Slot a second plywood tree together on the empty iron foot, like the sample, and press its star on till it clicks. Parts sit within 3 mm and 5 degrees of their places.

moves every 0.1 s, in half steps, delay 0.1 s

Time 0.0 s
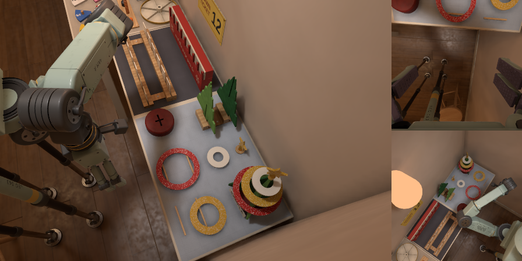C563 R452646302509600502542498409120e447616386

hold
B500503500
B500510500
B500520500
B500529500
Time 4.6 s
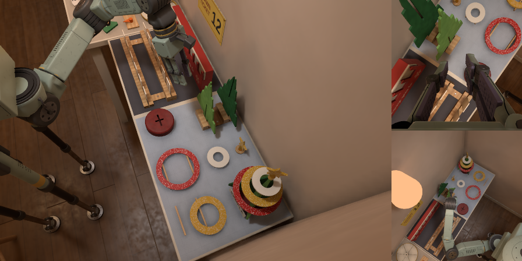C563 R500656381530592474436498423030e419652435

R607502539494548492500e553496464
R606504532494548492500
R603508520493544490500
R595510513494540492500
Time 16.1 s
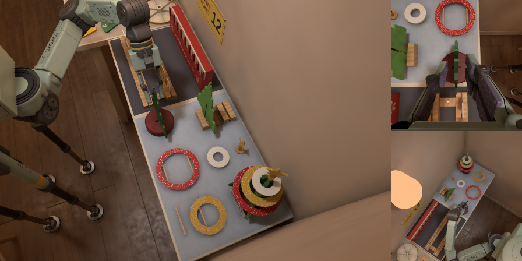C563 R471666371517587454406500465030e397658446

R488456570508506504500
R509472565508504504500
R539494551
R564514538
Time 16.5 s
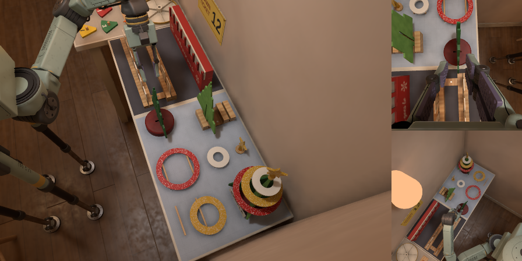C563 R470658385514589457405500467030e396655445

R585528523499500498500
R596538510496498498500
R603542500495496496500
R601544494492494496500
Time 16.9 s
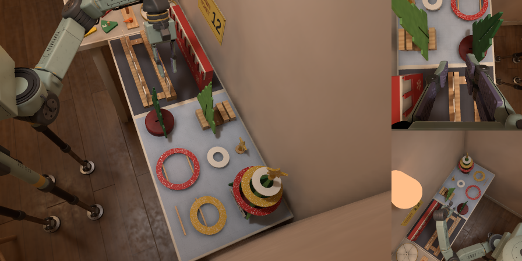C563 R487664389515588456406499467030e408658442

R596538490491494494500
R585532491492496496500
R567524491495498496500
R547516494498498497500
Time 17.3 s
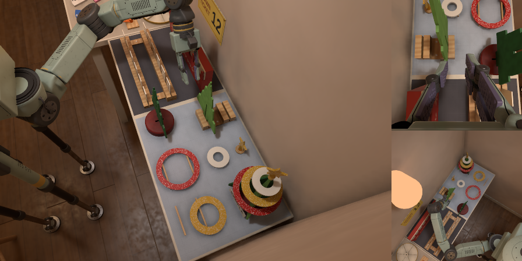C563 R506671388517585451406499465030e419661438

R525506497
R509502499500498497500
R502500499
hold
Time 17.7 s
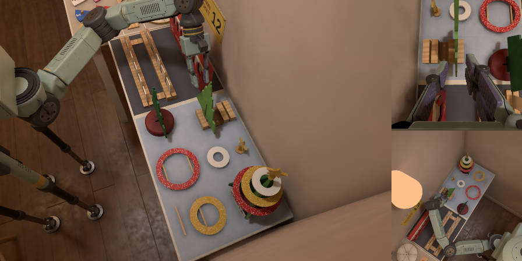C563 R510672387519585451407500464030e421662437

hold
hold
R505518489
R509536479
R512548472
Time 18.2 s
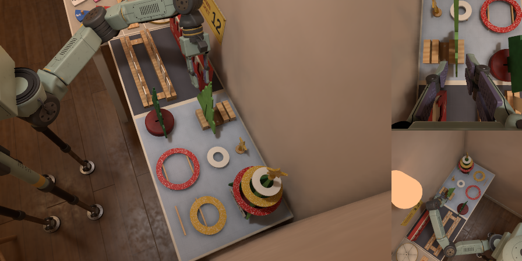C563 R511674386520585451407500464030e421663437

R510546473
R508540477
R508536480
R506528484
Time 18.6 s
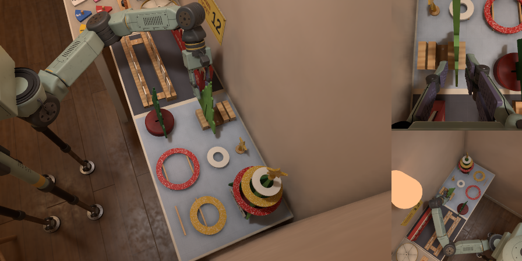C563 R513683381519585451407500464030e422668437

R505522487
R503512493
hold
hold
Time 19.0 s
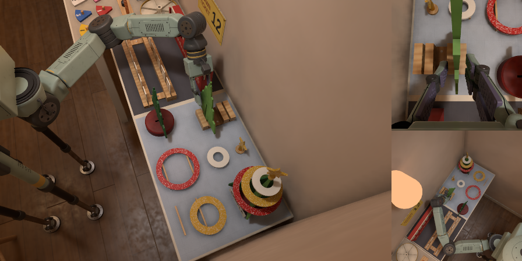C563 R514687378519585451407500464030e423669437

hold
R500500500500500500470
hold
hold
hold
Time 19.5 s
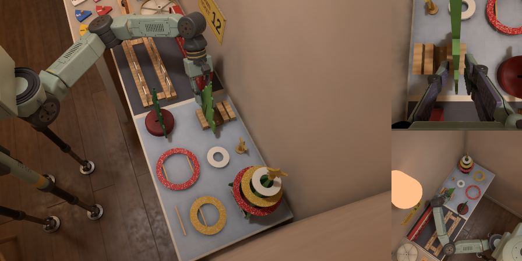C563 R514687378520585451407500464019e423669437

hold
hold
hold
hold
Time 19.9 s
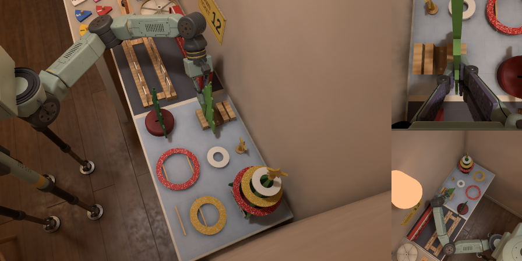C563 R514687378519585451407500464004e423669437

hold
hold
R500496500
R500480500
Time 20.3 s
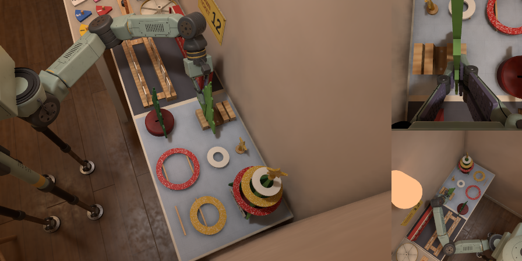C563 R514687378519585451407500464004e423669437

R500462500
R500450500
R500444500
R500454500
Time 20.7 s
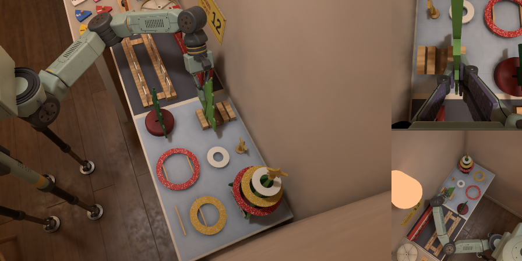C563 R513679379519585451407500464004e424664435

R500466500
R500484500
hold
R500500500
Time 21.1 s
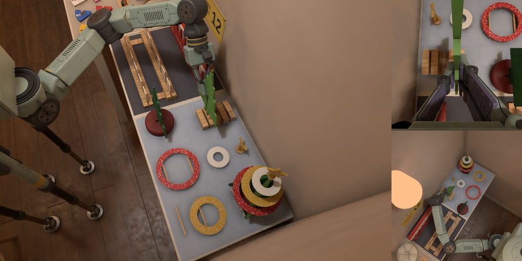C563 R513673379519585451407500464004e425661434

hold
R498496497500498500500
R493484483500486500500
R485468469500472500500
R476452453500458500500
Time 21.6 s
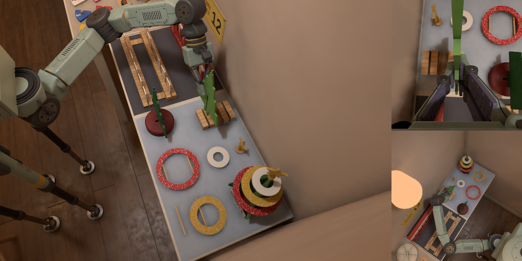C563 R512670375524585453411500455004e423659435

R471442445497450500500
R464438442497444500500
R461438445497444500500
R454442449499444498500e465424486
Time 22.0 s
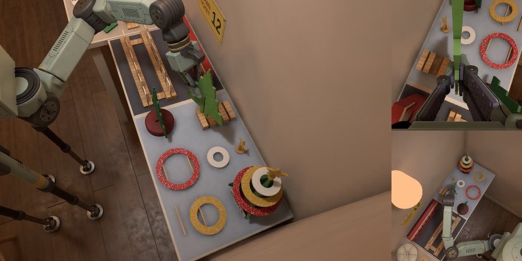C563 R505658364540585465434500425004e415645435

R447444454499444498500e486448483
R441446461498444501500e507472483
R435446468498444501500e524480478
R426446472498444501500e513464474
